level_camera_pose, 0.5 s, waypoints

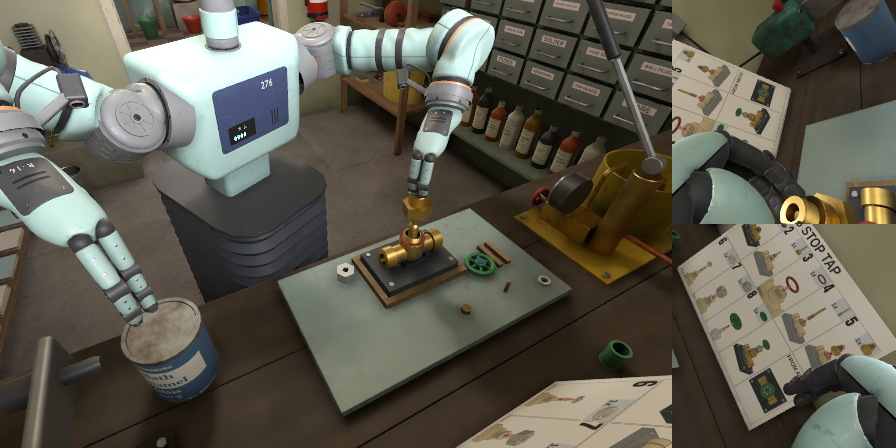R -200 238 207, 0 100 0, 77 0 -63, 81, tips 13 -10 103, 18 89 104, 3 90 105. L 125 320 455, 1 100 0, 36 0 93, 14, tips 14 -25 105, 20 -52 105, 5 -52 105. Base. Camera 533, -1 66 75, 100 2 0
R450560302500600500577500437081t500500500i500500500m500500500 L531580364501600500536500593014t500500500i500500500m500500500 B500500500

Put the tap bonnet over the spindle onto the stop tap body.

L532585364500600501510499600001t500488496i499506498m501506498
